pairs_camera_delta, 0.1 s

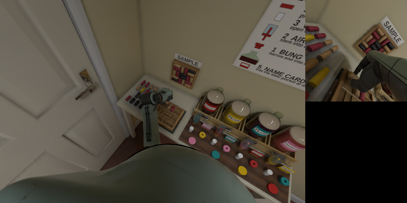R 90 -3 918, 25 49 83, 54 -79 30, 7, tips 19 37 148, 21 73 150, 8 54 76, -13 52 67. Base. Head 21 55. Camera 802, 0 -57 -82

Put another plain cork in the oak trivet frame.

position x=+0 y=+4 z=+6 rotation rx=-0.1 ry=+0.1 rz=-0.2 grip=-7 thumb thumb_x=+1 thumb_y=+7 thumb_z=-2 index index_x=+1 index_y=-7 index_z=-2 middle middle_x=+0 middle_y=+0 middle_z=+0 ring ring_x=+0 ring_y=+0 ring_z=+0 | base forward=+0 left=+0 turn_left=+0.0
